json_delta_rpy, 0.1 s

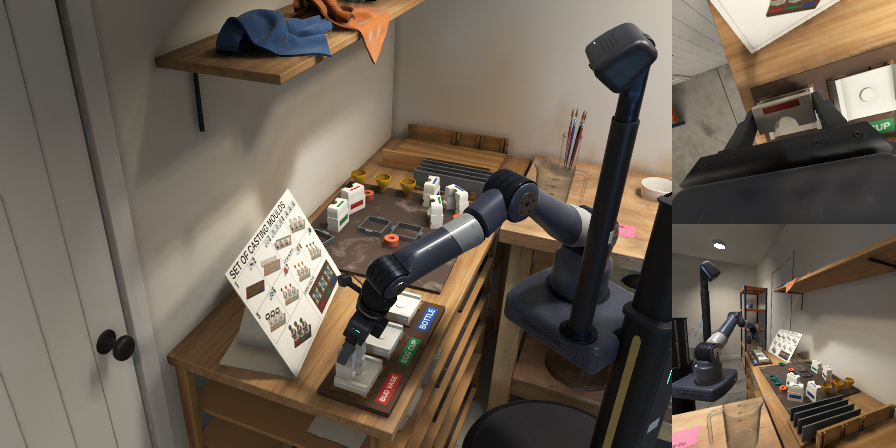R 151 677 101, 30 18 -94, 50 -87 -1, 76. Base. Camera -743 1324 1050, 72 -49 -50, -57 -82 -1

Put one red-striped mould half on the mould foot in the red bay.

{"arm": {"position": {"x": 0.2, "y": -0.3, "z": -0.3}, "rotation": {"roll": -0.2, "pitch": 0.1, "yaw": 0.0}, "grip": 0.84}}
